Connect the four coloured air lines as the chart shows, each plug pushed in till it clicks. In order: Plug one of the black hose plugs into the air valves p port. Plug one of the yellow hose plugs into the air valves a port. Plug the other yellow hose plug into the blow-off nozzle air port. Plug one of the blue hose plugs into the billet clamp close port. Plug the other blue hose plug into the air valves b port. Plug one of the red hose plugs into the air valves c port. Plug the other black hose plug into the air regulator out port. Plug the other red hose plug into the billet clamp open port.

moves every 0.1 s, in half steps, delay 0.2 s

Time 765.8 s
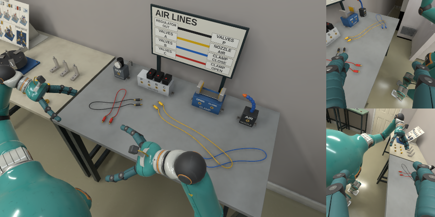C549 R468642329421545541527467590126t500425646i512574647m488574647e533685286 L401669398582556486485497401126t500575645i512426647m488426647e314700403

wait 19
R499494498 L499494498e507500505
R496478498502500499500e493482508 L499478498502500499500e519494512
R495460496e486464512 L498460497e525480516
R495446496501500497500e483452507 L496446498502500499500e523464512
R495438496e482442501 L496440498e519454510
R498444497502500499500e482448497 L498444497500500500500e515456505
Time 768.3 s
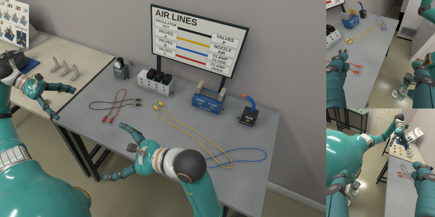C549 R467637329421545541527466590126t500425646i512574647m488574647e531681287 L401664398582556486485498401126t500575645i512426647m488426647e317698406

R499456498e483458491 L499454498e509462499
R501464502e481464488 L501464502e506468494
R503470505498500501500e478470485 L504472502e507472492
R507482508497500502500e477482483 L505482504498500501500e507480489
R509502508 L506500506497500502500e508496493
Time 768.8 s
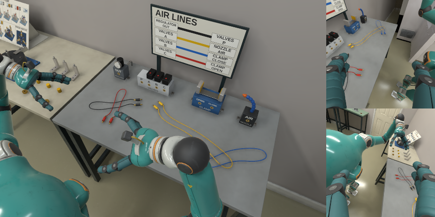C549 R466623328421545542527464590126t500425646i512574647m488574647e527667286 L400650398582555486485499401126t500575645i512426647m488426647e321686406

R507508508 L506508506e504504500
R503504505498500501500 Le502502503
hold
L496494498
R498498497 B501500501
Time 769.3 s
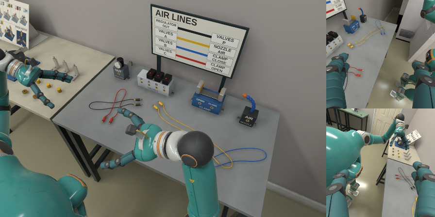C549 R468622330420545540527467590126t500425646i512574647m488574647e524666284 L402650399582556485485497401126t500575645i512426647m488426647e322685405

B507498504
B517495510
B529492517
B540489524
B549486529
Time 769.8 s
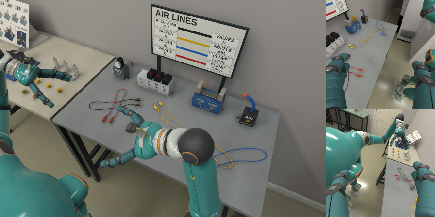C549 R469621331420545540526466591126t500425646i512574647m488574647e526666287 L402649400582556487486497401126t500575645i512426647m488426647e323684406

B556485533
B561484536
B564483537
B563483537
B561484536
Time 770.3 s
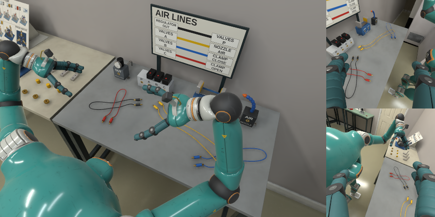C549 R488622354416545530516466593126t500425646i512574647m488574647e549665316 L414649414583556496497497400126t500575645i512426647m488426647e334684412

B556485534
B550487530
B541489525
B532491519
B520494512
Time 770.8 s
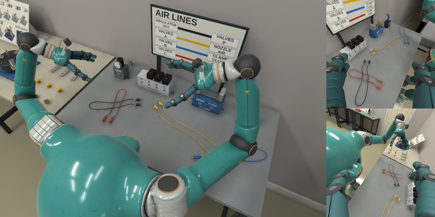C549 R507622384413545519503467594126t500425646i512574647m488574647e572665353 L425649434583556507510497401126t500575645i512426647m488426647e346684420

B509498505
hold
L495498495500500500500
hold
hold
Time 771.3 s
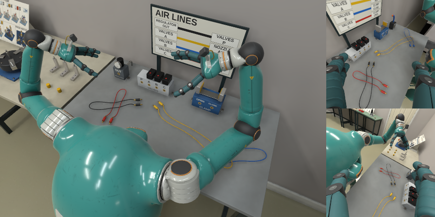C549 R511622393412545516500467594126t500425646i512574647m488574647e578665366 L428649440582556510514497401126t500575645i512426647m488426647e350684423

hold
R500500500
hold
hold
hold
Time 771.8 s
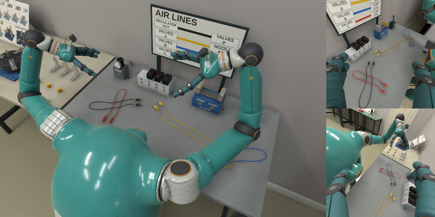C549 R511622393412545516500467594126t500425646i512574647m488574647e578666365 L428649440582556510514497401126t500575645i512426647m488426647e350684423

E494504
E475517
E453531
E443538
E455530
hold
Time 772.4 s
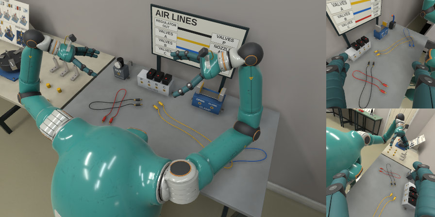C549 R511622393412545516500467594126t500425646i512574647m488574647e578666365 L428649440582556510514497401126t500575645i512426647m488426647e350684423

hold
hold
hold
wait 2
R511498499489502510500t500502500i500498500m500498500 L494494501489504501500t500497500i500503500m500503500
R522496500477506521500t500511500i500489500m500489500 L487486500476510501500t500489500i500511500m500511500
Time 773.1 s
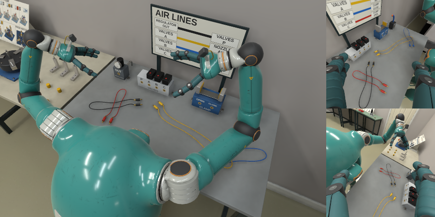C549 R511622393412545516500467594126t500425646i512574647m488574647e578666365 L428649440582556510514497401126t500575645i512426647m488426647e350684423

R531496504465510529500t500512500i500488500m500488500 L479482497464514505500t500488500i500512500m500512500
R534494505460512532500t500511500i500489500m500489500 L470482495456516511500t500489500i500511500m500511500
R538494508455514534500t500508499i500490499m500490499 L461478489449518515500t500492500i500511500m500511500e475430486
R539494511448516535500t500506500i500489500m500489500 L455472482443518516500t500494500i500511500m500511500e472424480
R539494514447516536500t500505500i500489500m500489500 L457464477442518514500t500495500i500511500m500511500e486432489
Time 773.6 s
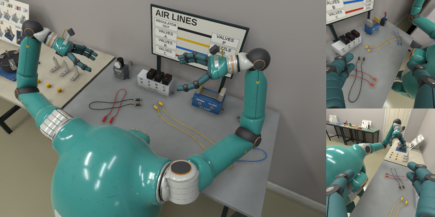C549 R517620393406531513510490599108t500437646i512562647m488562647e580672361 L423645439580559488506473404108t500563646i512438647m488438647e349677424

R539496519446516534500t500506500i500488500m500488500 L466458477441518512500t500494500i500511500m500511500
R539494520447514533500t500507500i500489496m500489496 L486448476438514507500t500493500i500511496m500511496
R539498523446514534500t500508500i500489492m500489492 L504448478437508500500t500492500i500511492m500511492
R537498524446514534500t500508500i500487485m500487485 L529452483439500495500t500492499i500512486m500512486
R537500524446514534500t500509497i500488487m500488487 L550458493439494491500t500491497i500512487m500512487
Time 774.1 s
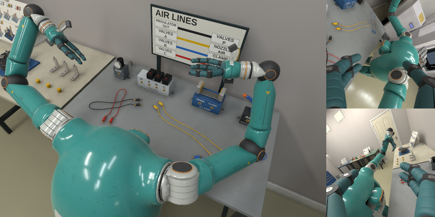C549 R527618398402506519519542589082t500446646i512545646m488545646e584680352 L413635432568549445498427432082t500554646i512454646m488454646e345660421

R538502526446514534500t500509493i500489491m500489491 L566468502440488488500t500491493i500511491m500511491
R537504528446512534500t500509490i500490497m500490497 L578478512443484489500t500491490i500511496m500511496
R535504529446512534500t500511487i500494499m500494499 L582490519445480490500t500489487i500509499m500509499
R536506531447512536500t500511490i500495500m500495500 L582500525448476490500t500489490i500505500m500505500
R534508532447510536500t500509493i500495500m500495500 L582510530451472491500t500491494i500505500m500505500
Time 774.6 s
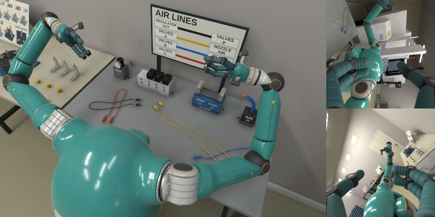C549 R538618405406487533507584554050t500460640i512527631m488527631e587685341 L427623430574509433494402481050t500540640i512472631m488472631e346662422

R533512535447510538500t500507497i500495500m500495500 L582518534452470493500t500493498
R533514535447510538500t500506499 L576530540452468498500t500495499i500503500m500503500
R532516536448510540500t500505500 L573540542453466501500t500495500
R529518535450510539500t500504500 L566546543456466502500t500496499
R527520536451510541500t500507498i500496498m500496498 L563554544457464504500t500493498i500504498m500504498
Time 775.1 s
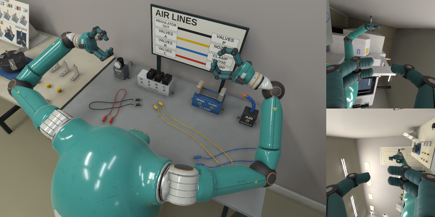C549 R547621414417477551477597508029t500473629i512520631m488520631e590686331 L450626439587477456488404526030t500527630i512480631m488480631e346671422

R525522537450512543500t500501500i500499500m500499500 L554562544459462507500t500499500i500501500m500501500
R525526537451512545500t500505498i500496498m500496498 L547570544459462512500t500495498i500504498m500504498
R523528536454512546500t500500501i500502501m500502501 L537576542461462515500t500499501i500498501m500498501
R518530536456512547500t500501501 L530580541463462516500
R513532534457514549500 L521584541464462518500
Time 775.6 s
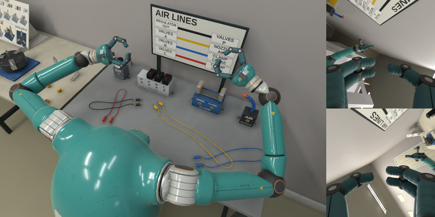C549 R555626424433474570441575471021t500479628i512517630m488517630e592682321 L466641452596473497480420557021t500521629i512482630m488482630e345676420

R512536532459514548500 L515586539466462522500
R508536529460516549500 L506588535468464525500e502470508
R502536526463520550500 L501590529469464527500e506472512
R496536518467526550500 L500594518468468530500
R493536508473532548500 L505594506470474533500
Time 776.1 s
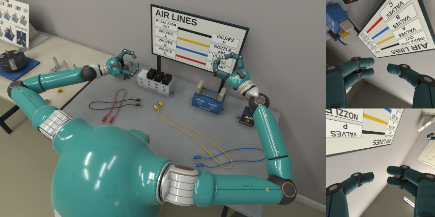C549 R559635433454479586412527460022t500480629i512519631m488519631e594672313 L471664464593496536470437572022t500520629i512481631m488481631e345672421

R502540495474540538500 L514596488472482537500
R514542479474548524500 L520594474473490540500
R534548469471552506500 L520592465473494543500
R549558464465550493500 L513590464472494546500
R557562462460542487500 L501586470473492549500
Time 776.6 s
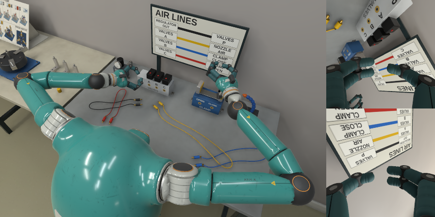C549 R560646434491490599402483489022t500480629i512519631m488519631e594651307 L473691464579536550472448581022t500520629i512481631m488481631e353667429

R558564459457534486500 L490578480473490552500
R556566456455528487500 L483562488473490554500
R552568453454524490500 L479548497475490553500
R549570451452520493500 L477534507478488545500
R546570445450518499500 L479522515480488535500
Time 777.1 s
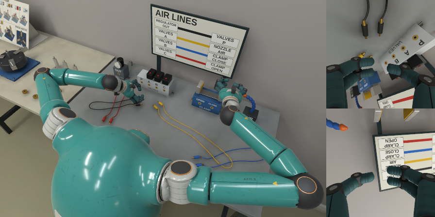C549 R575663423528524593404498529022t500480629i512519631m488519631e591642301 L472714457549577541487460591022t500520629i512481631m488481631e369669441

R540570442450514503500 L482512518483488524500
R535568435451512505500 L487506518488490515500
R530568431451510509500 L492502511493494508500
R524566427452510515500
R516560425455510521500
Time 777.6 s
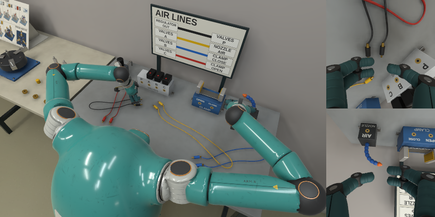C549 R587683407541561568410516540022t500480629i512519631m488519631e590640297 L466720460520593530488472595022t500520629i512481631m488481631e379668446

R511554425458510523500
R509544433464512523500
R505534444472512521500
R503526453480512517500
R505520462484512513500
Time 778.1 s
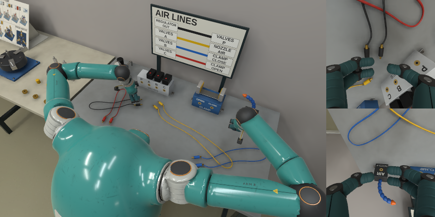C549 R591699386532588535411516542022t500480629i512519631m488519631e588639293 L465719460519594529488473595022t500520629i512481631m488481631e380668446

R504512478490508507500
R501504493
hold
hold
L497518513487496509500
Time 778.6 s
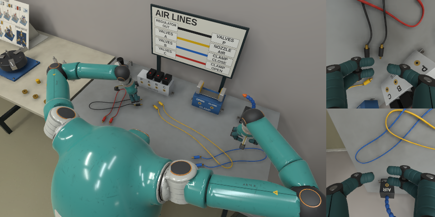C549 R592703378525594521413512547022t500480629i512519631m488519631e587638292 L465719460519594529488473595022t500520629i512481631m488481631e380668446

L496534522471494517500
L495542525467494519500
L496540522471494517500
L495542516476496514500
L496538513483496511500
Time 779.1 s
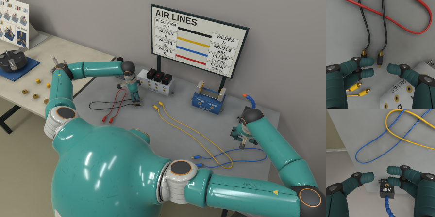C549 R592703378525594521413513547022t500480629i512519631m488519631e587638292 L464727464507599511486490599022t500520629i512481631m488481631e385670448

L497532513490494507500
L500522513497490504500
L502516513500488500500
L501514511502488499500t500496500i500504500m500504500
Lt500495500i500505500m500505500
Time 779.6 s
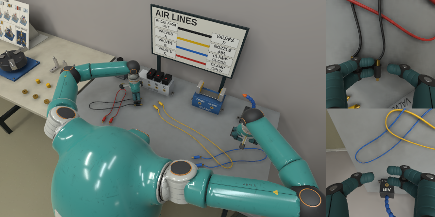C549 R592703378525594521413513547022t500480629i512519631m488519631e587638292 L464735468500600500480500598022t500520629i512481631m488481631e391674449

hold
Lt500497501i500504501m500504501
Lt500498501i500504501m500504501
Lt500498501i500504501m500504501
L498508501t500502500i500504500m500505500
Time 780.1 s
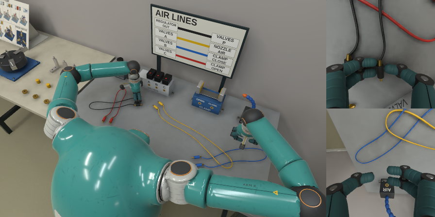C549 R592703378525594521413513547022t500480629i512519631m488519631e588638292 L464735468500600500476500597012t500515629i512486630m488486630e392675449

Lt500501500i500499500m500501500
Lt500498498i500500499m500501499
Lt500495498i500501499m500501499
Lm500502499
Li500503500
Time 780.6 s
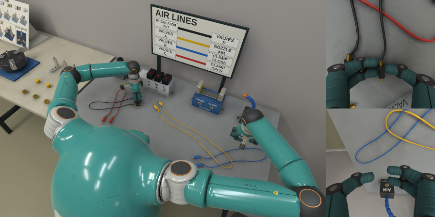C549 R592703378525594521413513547022t500480629i512519631m488519631e588638292 L464735468500600500476500597010t500515628i512488629m488488629e392675449

Lm500503500
hold
hold
L498496501t500492496i500506497m500507497
L498486501t500487492i500511495m500511495
L498472501t500484490i500513493m500514493
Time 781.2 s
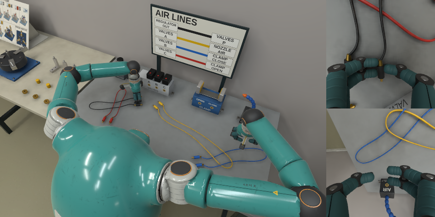C549 R592703378525594521413513547022t500480629i512519631m488519631e587638292 L464735468500600500476500597008t500514628i512489629m488488629e392675449

L500464500500498500500t500484490i500513493
L500456500504492498500i500513493m500514492
L497454504506484495500
L495460507509470491500
L495472507511454490500
